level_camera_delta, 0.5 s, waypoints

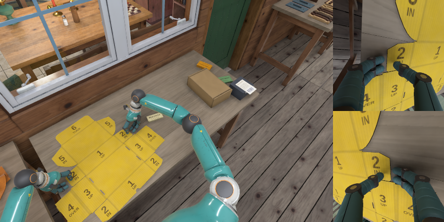R -164 986 629, -24 93 -27, 62 36 70, 19, tips 0 -19 145, 12 17 146, -12 17 146. L -427 986 334, 24 93 28, 61 -37 70, 18, tips 0 19 145, 12 -16 146, -12 -17 146. Base. Camera 1006, 3 79 62, 100 -4 0

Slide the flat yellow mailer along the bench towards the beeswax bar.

R498499499499500501501t500500500i500501501m500502501 L502499503500500500502t500500500i500498501m500498501 B500500500
